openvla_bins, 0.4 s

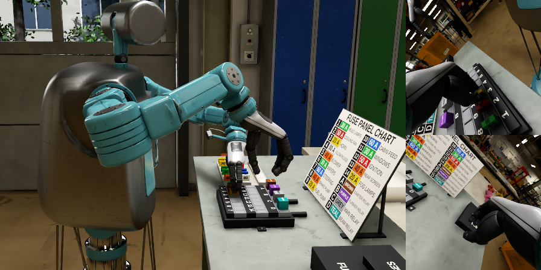R 141 75 1014, -1 97 24, 100 -1 7, 27, tips 15 26 124, 21 68 126, 4 68 125. L 95 158 1401, 0 99 16, -6 -16 99, 13, tips 14 -33 125, 18 -60 125, 4 -61 125. Base. Camera 559, 1 -97 -24

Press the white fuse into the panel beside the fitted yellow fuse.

128 128 128 128 128 128 72 128 128 128 128 128 128 128 128 128 135 105 147 128 128 128 38 128 128 128 130 127 128 128 128 128 128 128 128
